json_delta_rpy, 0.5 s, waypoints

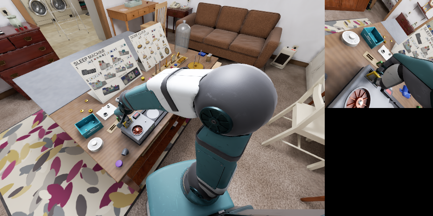R 408 257 96, -5 -16 -99, 72 68 -15, 2, tips 16 38 124, 21 54 125, 4 54 125. Base. Head -13 51. Camera 14 156 652, 62 -14 -77, -23 -97 0

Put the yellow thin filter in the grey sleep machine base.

{"arm": {"position": {"x": 1.4, "y": 1.3, "z": -1.8}, "rotation": {"roll": 0.7, "pitch": -1.1, "yaw": 0.0}, "grip": 0.00, "thumb": {"thumb_x": 1.5, "thumb_y": 10.0, "thumb_z": -3.1}, "index": {"index_x": -1.0, "index_y": -5.3, "index_z": -2.3}, "middle": {"middle_x": 0.1, "middle_y": -3.4, "middle_z": -1.6}}}
